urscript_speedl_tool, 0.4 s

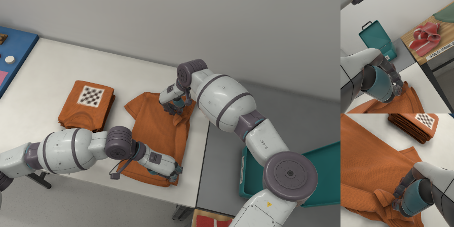R 97 940 520, 36 93 -10, -90 38 23, 0, tips 22 51 152, 30 70 155, 6 65 152. L 63 943 247, 31 95 -7, -93 32 19, 0, tips 21 -54 151, 31 -66 154, 6 -66 153. Base. Camera 986, 6 88 47, 100 -7 0

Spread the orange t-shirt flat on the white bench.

speedl(in_tool([0.002, 0.015, 0.001, 0.03, 0.00, 0.00]), a=5) # right
rq_move(255) # right
set_thumb([0.000, 0.000, 0.000]) # right
set_index([0.000, 0.000, 0.000]) # right
set_middle([0.000, 0.000, 0.000]) # right
speedl(in_tool([0.001, 0.017, 0.000, 0.02, -0.02, 0.01]), a=5) # left
rq_move(255) # left
set_thumb([0.000, 0.000, 0.000]) # left
set_index([0.000, 0.000, 0.000]) # left
set_middle([0.000, 0.000, 0.000]) # left
set_base([0.000, 0.000, 0.000])
